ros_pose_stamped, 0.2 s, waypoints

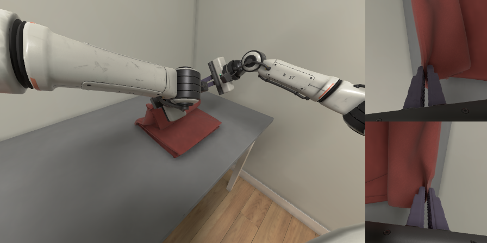R 675 -279 937, 69 46 -56, 51 23 83, 7. L 593 -89 937, 83 11 -55, -52 -23 -82, 7. Base. Head -20 37. Camera 151 -30 1182, 75 -27 -60, -34 -94 0
right_pose: {position: {x: 0.6755, y: -0.2787, z: 0.9368}, orientation: {x: 0.451, y: 0.759, z: 0.425, w: 0.201}}
right_gripper: {position: 0.0067}
left_pose: {position: {x: 0.5933, y: -0.0888, z: 0.9371}, orientation: {x: -0.708, y: 0.525, z: -0.339, w: 0.330}}
left_gripper: {position: 0.0067}
base: {forward: 0.0000, left: 0.0000, turn_left: 0.000}
head: {pan: -0.350, tilt: 0.650}

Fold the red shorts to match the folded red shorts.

right_pose: {position: {x: 0.6587, y: -0.2873, z: 0.9182}, orientation: {x: 0.458, y: 0.765, z: 0.411, w: 0.188}}
right_gripper: {position: 0.0065}
left_pose: {position: {x: 0.5757, y: -0.0971, z: 0.9175}, orientation: {x: -0.721, y: 0.526, z: -0.327, w: 0.312}}
left_gripper: {position: 0.0047}
head: {pan: -0.348, tilt: 0.649}
